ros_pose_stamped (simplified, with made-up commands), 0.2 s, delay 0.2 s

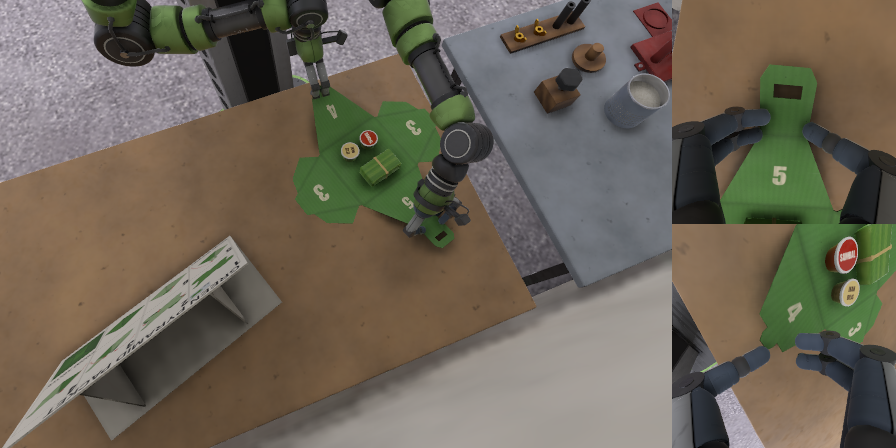R 256 2 829, 41 -13 -90, 84 -31 43, 24, tips 0 -22 128, 12 19 129, -12 19 129. L 663 15 785, 27 1 -96, -1 -100 -1, 35, tips 0 27 129, 12 -21 129, -12 -29 132. Base. Camera 733 -329 1655, -22 19 -96, 61 79 2
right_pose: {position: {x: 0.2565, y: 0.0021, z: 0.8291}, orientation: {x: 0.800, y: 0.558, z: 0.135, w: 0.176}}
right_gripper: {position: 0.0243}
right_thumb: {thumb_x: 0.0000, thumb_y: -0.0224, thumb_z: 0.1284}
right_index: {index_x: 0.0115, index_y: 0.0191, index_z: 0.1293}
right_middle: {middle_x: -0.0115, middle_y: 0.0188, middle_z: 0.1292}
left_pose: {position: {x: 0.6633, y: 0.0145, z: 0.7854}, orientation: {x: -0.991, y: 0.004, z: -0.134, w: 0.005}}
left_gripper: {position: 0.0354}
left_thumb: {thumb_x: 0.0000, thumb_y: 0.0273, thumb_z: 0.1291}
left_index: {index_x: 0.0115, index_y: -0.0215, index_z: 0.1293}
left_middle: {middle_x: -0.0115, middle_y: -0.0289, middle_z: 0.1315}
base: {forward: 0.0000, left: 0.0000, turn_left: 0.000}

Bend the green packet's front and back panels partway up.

right_pose: {position: {x: 0.2837, y: 0.0010, z: 0.8640}, orientation: {x: 0.808, y: 0.537, z: 0.206, w: 0.129}}
right_gripper: {position: 0.0215}
right_thumb: {thumb_x: 0.0000, thumb_y: -0.0198, thumb_z: 0.1273}
right_index: {index_x: 0.0115, index_y: 0.0192, index_z: 0.1293}
right_middle: {middle_x: -0.0115, middle_y: 0.0189, middle_z: 0.1293}
left_pose: {position: {x: 0.6235, y: 0.0143, z: 0.8539}, orientation: {x: -0.936, y: 0.002, z: -0.351, w: 0.004}}
left_gripper: {position: 0.0206}
left_thumb: {thumb_x: 0.0000, thumb_y: 0.0220, thumb_z: 0.1272}
left_index: {index_x: 0.0115, index_y: -0.0208, index_z: 0.1292}
left_middle: {middle_x: -0.0115, middle_y: -0.0216, middle_z: 0.1294}
base: {forward: 0.0002, left: 0.0000, turn_left: 0.000}
